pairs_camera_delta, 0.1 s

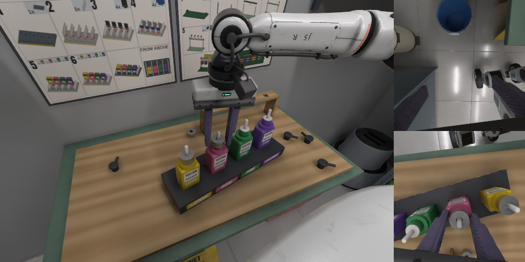R 55 24 481, 0 74 67, -99 8 -9, 44. L -400 386 181, 0 75 67, 85 -35 39, 128. Base. Head -32 42. Camera 507, 0 -75 -67

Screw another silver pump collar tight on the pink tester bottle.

R: rotation rx=+0.0 ry=-20.5 rz=-18.3 | L: position x=+0 y=+0 z=+0 | base forward=+0 left=+0 turn_left=+0.0
